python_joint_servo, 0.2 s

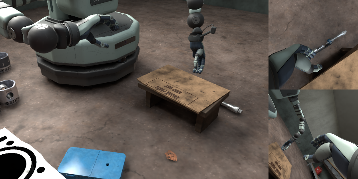R joints 95 85 75 95 -1 -69 -114, 449 -291 359, 31 72 -62, -9 67 74, 44, tips 13 11 105, 18 67 106, 3 68 105, -10 68 102. L joints 98 30 58 89 44 0 67, 563 111 130, 27 -74 -62, -9 -66 75, 35, tips 13 -16 104, 18 -64 106, 3 -64 105, -10 -64 102. Torso joints 21. Camera 970 -805 624, -54 66 -53, 77 64 0
right.servo_j([1.657, 1.487, 1.313, 1.655, -0.018, -1.201, -1.993])
right.gripper.move(0.044)
right.move_thumb(0.013, 0.011, 0.105)
right.move_index(0.018, 0.067, 0.106)
right.move_middle(0.003, 0.068, 0.105)
right.move_ring(-0.010, 0.068, 0.102)
left.servo_j([1.715, 0.518, 1.013, 1.554, 0.773, 0.006, 1.177])
left.gripper.move(0.035)
left.move_thumb(0.013, -0.016, 0.104)
left.move_index(0.018, -0.064, 0.106)
left.move_middle(0.003, -0.064, 0.105)
left.move_ring(-0.010, -0.064, 0.102)
torso.move(0.021)

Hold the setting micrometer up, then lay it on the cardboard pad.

right.move_index(0.018, 0.068, 0.106)
left.servo_j([1.717, 0.241, 0.897, 1.311, 0.932, 0.044, 1.128])
left.gripper.move(0.046)
left.move_thumb(0.013, -0.010, 0.104)
left.move_index(0.018, -0.069, 0.106)
left.move_middle(0.003, -0.068, 0.106)
left.move_ring(-0.010, -0.069, 0.102)
